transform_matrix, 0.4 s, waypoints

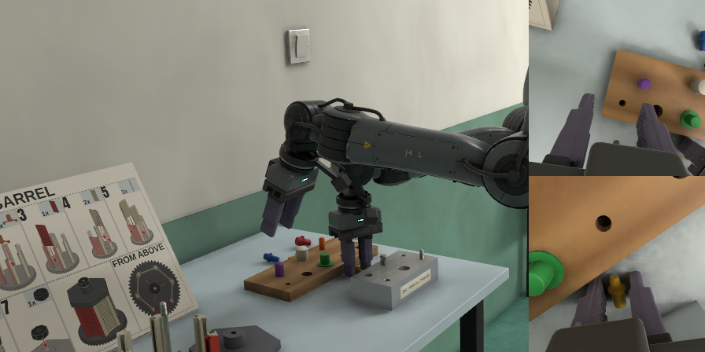R 449 -106 12, -1 0 -100, -80 -60 1, 26. L 575 18 144, 37 -16 -92, -39 -92 0, 44. Base. Camera 289 1142 490, 26 -94 -21, -97 -25 -7
right matrix: 0.602 -0.798 -0.009 0.449 -0.798 -0.602 0.001 -0.106 -0.006 0.007 -1.000 0.012; gripper: 0.026
left matrix: 0.842 -0.393 0.369 0.575 -0.359 -0.920 -0.159 0.018 0.402 0.001 -0.916 0.144; gripper: 0.044
base: 0.000 0.000 0.000

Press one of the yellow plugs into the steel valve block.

right matrix: 0.602 -0.798 -0.002 0.449 -0.798 -0.602 -0.003 -0.106 0.001 0.003 -1.000 0.011; gripper: 0.000
left matrix: 0.843 -0.393 0.368 0.576 -0.359 -0.920 -0.158 0.018 0.401 0.001 -0.916 0.143
